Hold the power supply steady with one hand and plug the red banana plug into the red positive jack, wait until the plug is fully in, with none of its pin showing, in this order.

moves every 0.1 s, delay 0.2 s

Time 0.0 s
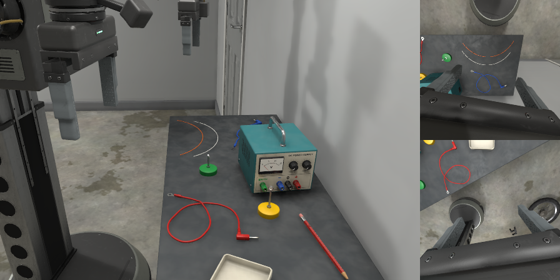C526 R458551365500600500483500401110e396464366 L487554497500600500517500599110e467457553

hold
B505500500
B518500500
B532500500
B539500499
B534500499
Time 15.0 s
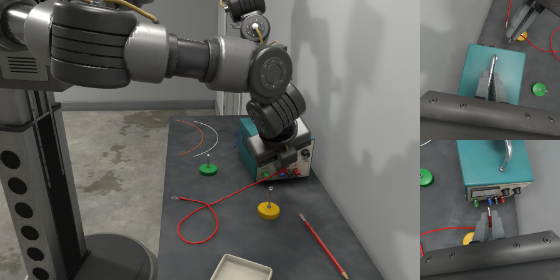C526 R538598416523580555591462517009e461526367 L540585448525585454403518481008e506506536

hold
hold
R503503499
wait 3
R506505499
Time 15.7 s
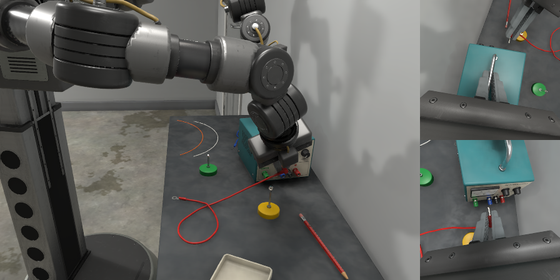C526 R538598416523580555591462517009e462526367 L540585448525585454403518481008e506506536

R513510500
R521518502
R528522503
R529524503
R527521503
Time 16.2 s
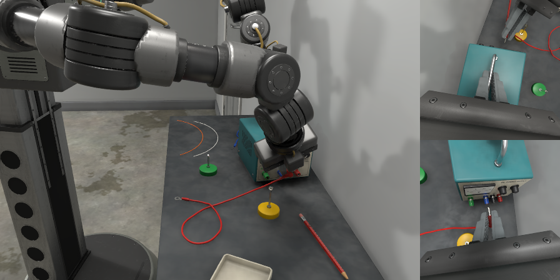C526 R542602417523580555591462517009e465528371 L540585448525585454403518481008e506506536

R518515505
R509508508
R502504509
R500501508
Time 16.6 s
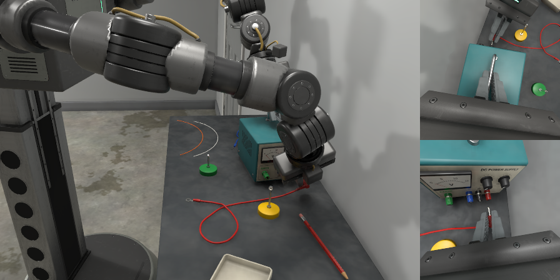C526 R551609418522580555591463517009e474533384 L540585448525585454403518481008e506506536

R499501507
R499501507
R499502507
R499501507
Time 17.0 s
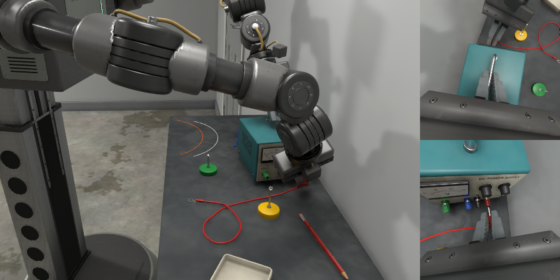C526 R552610422523580555591462517009e474533384 L540585448525585454403518481008e506506536

R500501504
hold
hold
hold
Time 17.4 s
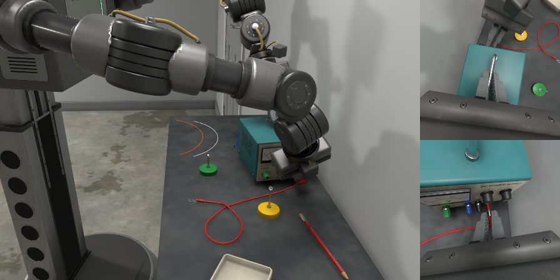C526 R551610424523581554591462517009e474534383 L540585448525585454403518481008e506506536

hold
R500501501501499500515
R500501501501499500510
hold
hold
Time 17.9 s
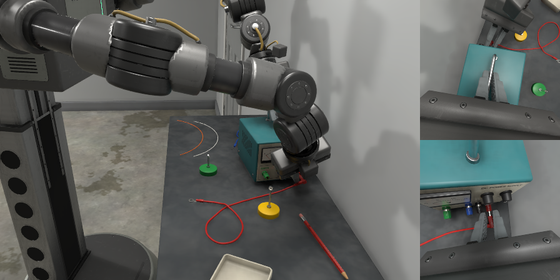C526 R551609424523580555591462517019e474534383 L540585448525585454403518481008e506506536

R499503499500500501500
hold
R500500498
R499496495
R499493489
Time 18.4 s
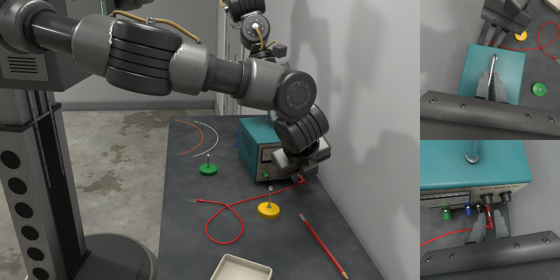C526 R551610425523580555591462517018e474534383 L540585448524585454403517481008e506506536

R500493484
R503495479
R505498477
R506503479500500500481
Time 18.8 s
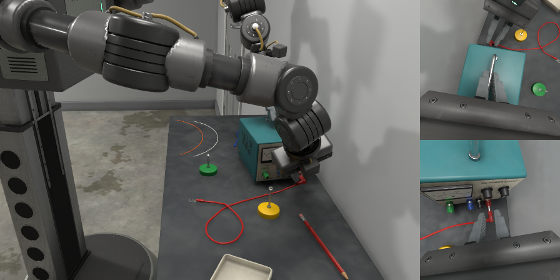C526 R551607420523580555591462517019e473532382 L540585448525585454403517481008e506506536

R507508487
R506513495
R506514501
R504512503
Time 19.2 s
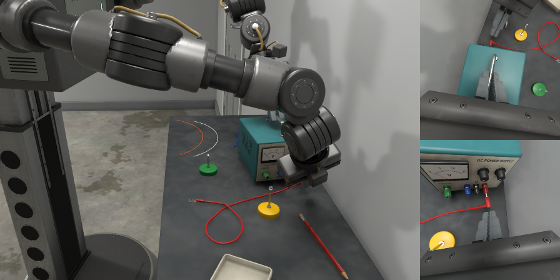C526 R552608414523580555591462517000e474532383 L540585448525585454403518481008e506506536

R503506505
R501502507
R500501507
R499502506
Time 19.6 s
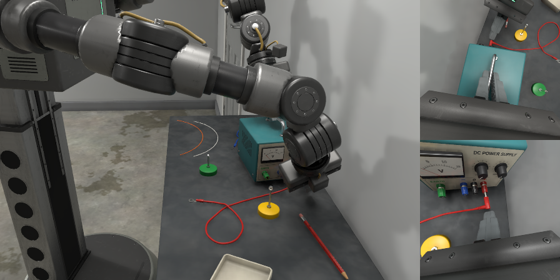C526 R553611416523580555591462518000e476534387 L540585448525585454403518481008e506506536

R499502508
R499502509
R499501510
R499501510
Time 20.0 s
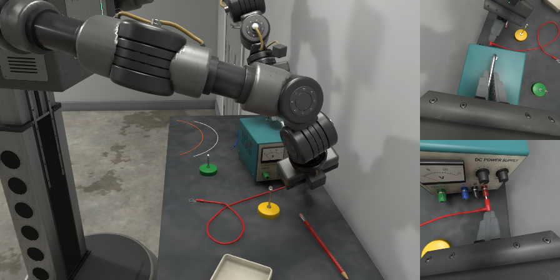C526 R553611417524581554591462517000e475534386 L540585448525585454403518481008e506506536

hold
hold
hold
hold
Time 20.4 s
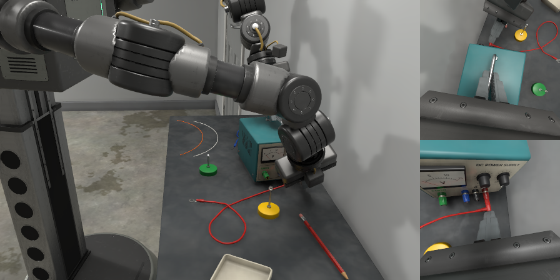C526 R553611419524581554591462517000e475534385 L540585448525585454403518481008e506506536

R501501500 L500506499
R502501494 L500504499500500500520
R504498485500500500500 L500502500
R504492477499501500540 L500501501
R502479476499501500540 L500499501
